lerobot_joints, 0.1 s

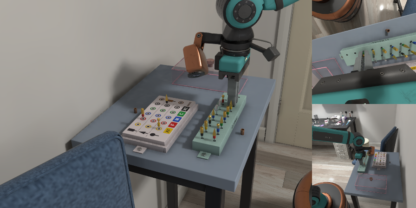R joints -48 -9 121 0 68 30, 380 360 45, 0 0 -100, -32 95 0, 5. Camera -24 1024 442, 63 -62 -47, -72 -69 -5
{"j1.pos": -48.4, "j2.pos": -8.7, "j3.pos": 120.9, "j4.pos": -0.1, "j5.pos": 67.9, "j6.pos": 29.7, "grip.pos": 5}

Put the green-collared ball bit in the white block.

{"j1.pos": -48.3, "j2.pos": -9.3, "j3.pos": 119.9, "j4.pos": 0.3, "j5.pos": 69.2, "j6.pos": 29.4, "grip.pos": 5}
